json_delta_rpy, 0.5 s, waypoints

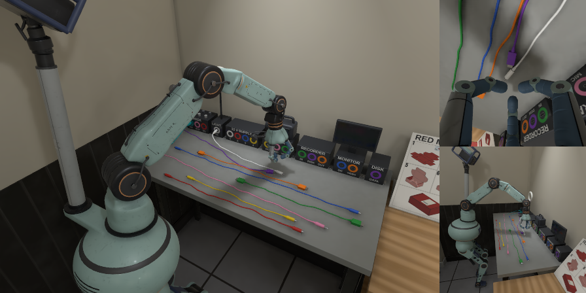R 525 -277 70, -3 -15 -99, 100 -6 -2, 21, tips 0 -19 132, 16 9 132, -16 9 132. Base. Camera -436 -607 786, 70 46 -54, 52 -85 -4

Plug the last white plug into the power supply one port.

{"arm": {"position": {"x": 0.0, "y": 0.0, "z": -30.0}, "thumb": {"thumb_x": 0.0, "thumb_y": -0.8, "thumb_z": 0.0}, "index": {"index_x": -0.2, "index_y": 0.0, "index_z": 0.1}, "middle": {"middle_x": -0.2, "middle_y": 0.0, "middle_z": 0.1}}, "base": {"forward": -0.1, "left": 0.0, "turn_left": 0.0}}
